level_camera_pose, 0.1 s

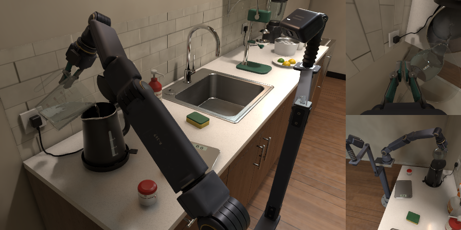R -339 357 808, -58 81 2, 76 55 -34, 7. Camera 684, 0 51 86, 100 -1 0
R415589452442581502576555466007

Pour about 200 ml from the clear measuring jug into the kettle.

R417588453438578496573557462000
